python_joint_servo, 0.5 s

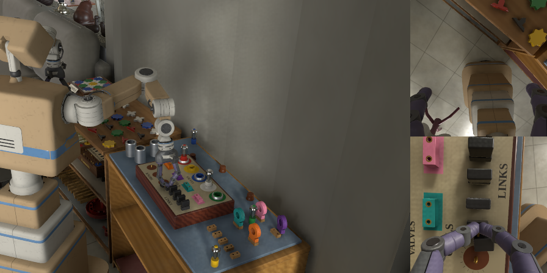R joints 102 18 94 132 68 -2 -12, 102 -562 98, -14 -15 -98, -67 74 -1, 0, tips 0 -6 144, 0 6 145. L joints 132 -3 -113 80 -73 42 -99, 404 72 254, 0 0 -100, 0 -100 0, 126, tips 0 75 146, 0 -74 147. Torso joints 396. Base. Camera -1322 -980 1079, 87 18 -46, 23 -97 6
right.servo_j([1.777, 0.314, 1.641, 2.304, 1.191, -0.029, -0.206])
right.gripper.move(0.000)
right.move_thumb(0.000, -0.006, 0.144)
right.move_index(0.000, 0.006, 0.145)
left.servo_j([2.304, -0.046, -1.970, 1.396, -1.275, 0.737, -1.726])
left.gripper.move(0.126)
left.move_thumb(0.000, 0.075, 0.146)
left.move_index(0.000, -0.074, 0.147)
torso.move(0.396)
base.move(0.000, 0.000, 0.000)

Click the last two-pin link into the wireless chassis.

right.servo_j([1.850, 0.295, 1.531, 2.335, 1.213, 0.087, -0.257])
right.move_thumb(0.000, -0.010, 0.142)
right.move_index(0.000, 0.005, 0.141)
left.servo_j([2.307, -0.044, -1.969, 1.398, -1.276, 0.739, -1.727])
